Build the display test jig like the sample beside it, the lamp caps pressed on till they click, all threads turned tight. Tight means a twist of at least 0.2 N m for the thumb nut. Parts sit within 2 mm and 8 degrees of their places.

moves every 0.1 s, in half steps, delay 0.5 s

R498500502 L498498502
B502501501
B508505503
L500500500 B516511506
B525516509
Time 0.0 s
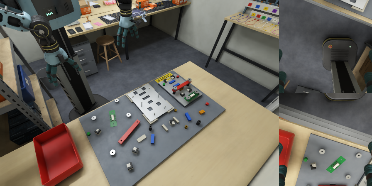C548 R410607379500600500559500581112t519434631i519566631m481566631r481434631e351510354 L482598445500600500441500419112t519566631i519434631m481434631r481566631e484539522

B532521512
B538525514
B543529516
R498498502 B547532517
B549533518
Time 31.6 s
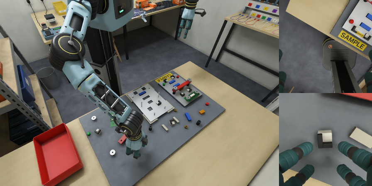C548 R496660310508600497542500591033t519476631i519524631m481524631r481476631e441558347 L571598470500600500457500410112t519566631i519434631m481434631r481566631e558539546

R498514502t500506500i500495500m500495500r500505500
Rt500506500i500495500m500495500r500505500
Rt500503500i500495500m500495500r500505500
Rt500499500i500500499m500495500r500505500
Ri500500499m500495500r500505500
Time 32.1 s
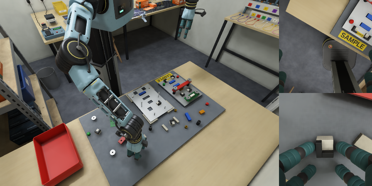C548 R496668310508600497538500592026t519479631i519521631m481521631r481479631e445563349 L571598470500600500457500410112t519566631i519434631m481434631r481566631e558539546

Rm500495500r500505500
Rm500495500r500505500
Rm500495500r500505500
Rm500495500r500505500
Rm500495500r500505500
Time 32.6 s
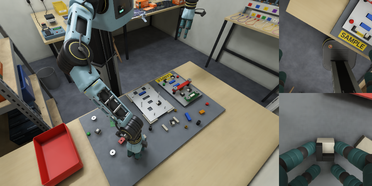C548 R496669311509600496538500592022t519481632i519519631m481514631r481485631e446564349 L571598470500600500457500410112t519566631i519434631m481434631r481566631e558539546

Rt500502499m500499499r500501499
Rt500507497i500491497m500493496r500507496
Rt500512496i500484494m500486492r500514492
Rt500513495i500480492m500482490r500518490
Rr500516491
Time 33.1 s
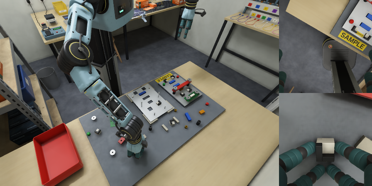C548 R496669311509600496538500592023t519481632i519519631m481508631r481492631e446564349 L571598470500600500457500410112t519566631i519434631m481434631r481566631e558539546

hold
R499486504
R501464508t500511496
R509446529498508500500
R520440562496516499500
R534450600494528499500
R547470632493536497500
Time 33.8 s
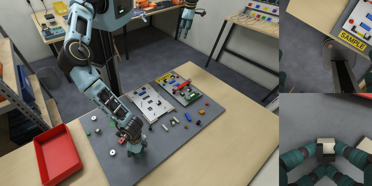C548 R496669310509600496538500592019t519484630i519518630m481505630r481495630e446564349 L571598470500600500457500410112t519566631i519434631m481434631r481566631e558539546

R555486653491542497500e514494498
R558494663489544498500e534504499
R560496665489546498500e557516501
R558496665489546498500e574528507
R552500652492544499500
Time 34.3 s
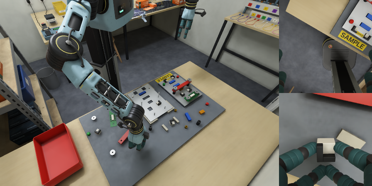C548 R498660319508599494545502589019t519484630i519518630m481505630r481495630e439557347 L571598470500600500457500410112t519566631i519434631m481434631r481566631e558539546

R545506629492538499500
R531514592494528499500
R517522554
R506520525
R501512508502502500500
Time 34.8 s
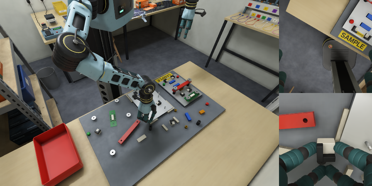C548 R510659351506598484570508571019t519484630i519518630m481505630r481495630e446559348 L571598470500600500457500410112t519566631i519434631m481434631r481566631e558540546

hold
R498500500
hold
hold
hold
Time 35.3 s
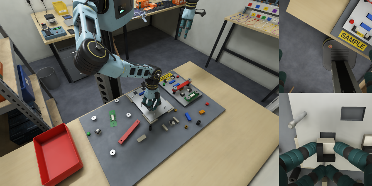C548 R516662370503598478582510556019t519484630i519518630m481505630r481495630e458565351 L571598470500600500457500410112t519566631i519434631m481434631r481566631e558539546

hold
R498500498
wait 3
R496502501499498496500
R496506501501496494500
R496510501i500480492
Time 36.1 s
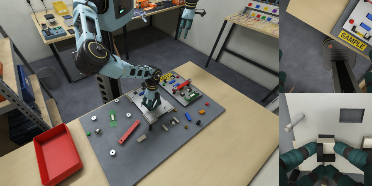C548 R516662370503598479582510556019t519484630i519518630m481505630r481495630e458566351 L571598470500600500457500410112t519566631i519434631m481434631r481566631e558539546

R498510500
hold
R500504502
R499502504
R499502506
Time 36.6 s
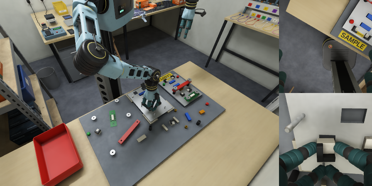C548 R516663370505598480582508557019t519484630i519518630m481505630r481495630e457566351 L571598470500600500457500410112t519566631i519434631m481434631r481566631e558539546

R497504505508500499500
R498506500514500498500
R497506496518500497500
R497506494517500495500
R497504494514500496500
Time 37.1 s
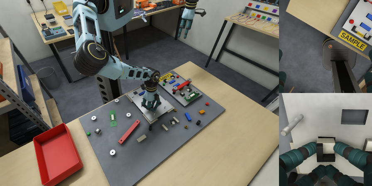C548 R516665370506598480581507558018t519483630i519518630m481505630r481495630e457566351 L571598470500600500457500410112t519566631i519434631m481434631r481566631e558539546

R497502496510500496500
R498500498506500499500
hold
hold
hold
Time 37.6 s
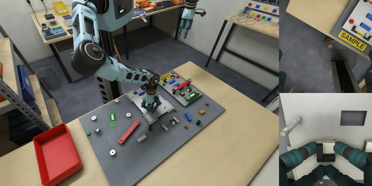C548 R516666369507599490581500558018t519483630i519518630m481505630r481495630e455566351 L571598470500600500457500410112t519566631i519434631m481434631r481566631e558539546

Rt500508498i500484494m500488494r500512494
R498498500t500503499i500495498m500496498r500504498
Rt500499500i500501500m500501500r500499500
Rt500497500i500503500m500503500r500497500
Rt500495500i500505500m500505500r500495500
Rt500492500i500508500m500514500r500486500
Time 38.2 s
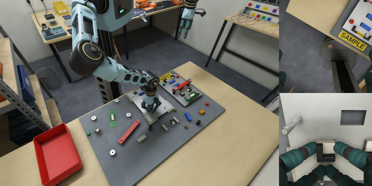C548 R516666369508599493581498558018t519483630i519518630m481505630r481495630e454566350 L571598470500600500457500410112t519566631i519434631m481434631r481566631e558539546

R498498502t500493500i500506500m500514501r500486501
Ri500500501
R500484502i500499501m500508501r500492501
R500462500500498500500t500501500i500498500
R513448492498486498500m500503500
